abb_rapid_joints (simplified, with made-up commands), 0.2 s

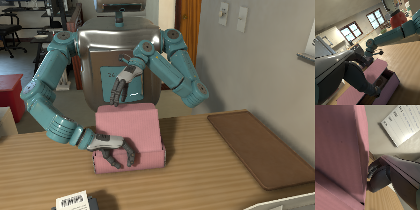R joints 75 19 -59 59 107 -61 -69, 617 -23 51, 8 35 -93, 3 94 35, 22, tips 15 28 124, 21 66 126, 4 65 125. L joints 66 14 -54 139 24 -103 60, 431 -24 186, 23 -29 -93, -87 36 -33, 80, tips 15 1 124, 21 -94 125, 4 -94 125. Torso joints 215. Base. Camera 1239 -19 593, -87 15 -47, 16 99 1
T_ROB_R: MoveAbsJ [75.3,19.1,-58.9,59.2,107.0,-61.5,-68.8], v10, fine, tool0;
T_ROB_R: g_MoveTo 21.9;
T_ROB_R: Set_thumb [15.4,28.5,124.2];
T_ROB_R: Set_index [21.0,65.8,125.7];
T_ROB_R: Set_middle [4.1,65.0,124.8];
T_ROB_L: MoveAbsJ [65.7,14.4,-54.2,138.6,24.1,-102.5,60.4], v10, fine, tool0;
T_ROB_L: g_MoveTo 79.9;
T_ROB_L: Set_thumb [14.9,0.8,124.0];
T_ROB_L: Set_index [21.0,-94.4,125.4];
T_ROB_L: Set_middle [3.9,-93.9,125.4];
Set_torso [215.3];
Set_base [0.0,0.0,0.0];

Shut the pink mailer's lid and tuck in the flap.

T_ROB_R: g_MoveTo 21.4;
T_ROB_R: Set_thumb [15.7,28.6,124.2];
T_ROB_R: Set_index [21.5,65.9,125.6];
T_ROB_R: Set_middle [4.1,65.1,124.8];
T_ROB_L: MoveAbsJ [65.7,14.3,-53.9,138.4,24.5,-102.6,60.4], v10, fine, tool0;
T_ROB_L: g_MoveTo 80.6;
T_ROB_L: Set_thumb [14.8,0.8,124.0];
T_ROB_L: Set_index [20.9,-93.9,125.3];
T_ROB_L: Set_middle [3.9,-94.1,125.4];
